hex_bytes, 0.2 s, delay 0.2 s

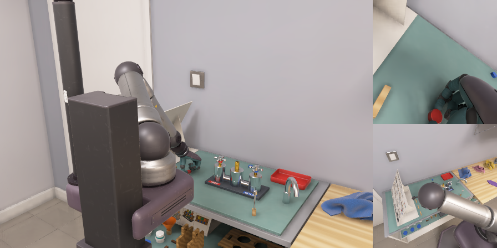R 7 716 1432, 0 100 0, 71 0 70, 7, tips 18 31 106, 18 62 108, 6 44 69, -9 40 61, -21 40 55. Base. Camera 724, 0 32 95, 100 1 0

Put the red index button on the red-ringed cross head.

76482165F800800800FFF8008008008008008008008007E77F47FF7ED8008077F0800800800
